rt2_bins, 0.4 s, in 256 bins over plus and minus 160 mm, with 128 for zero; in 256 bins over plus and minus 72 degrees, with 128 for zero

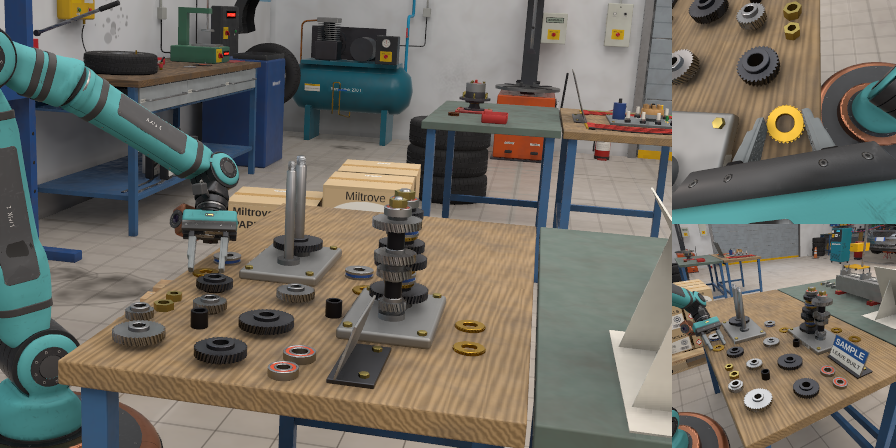R 357 143 18, 18 -68 -71, -97 -26 0, 50. Base. Camera 983 -1557 536, -20 95 -23, 97 22 5

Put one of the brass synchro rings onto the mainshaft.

0 129 128 158 128 128 128 164 128 128 128
